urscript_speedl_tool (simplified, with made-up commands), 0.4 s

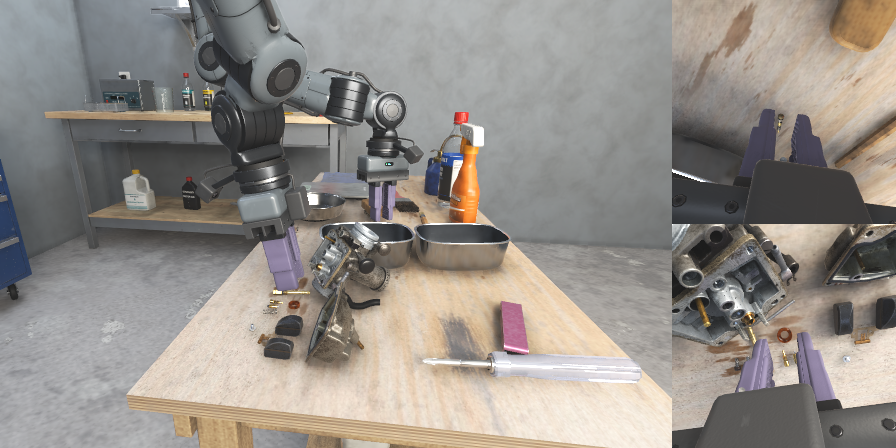R -60 227 455, 21 98 -3, -12 0 -99, 24. L 98 230 750, 1 100 -4, 93 0 37, 18. Base. Camera 276, 0 32 95, 100 -1 0

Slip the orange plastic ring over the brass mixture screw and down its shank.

right: speedl(in_tool([0.007, 0.000, 0.077, 0.00, 0.00, 0.00]), a=5)
right: rq_move(189)
left: speedl(in_tool([0.007, -0.003, 0.073, 0.00, 0.00, -0.07]), a=5)
left: rq_move(206)
set_base([0.000, 0.000, 0.000])
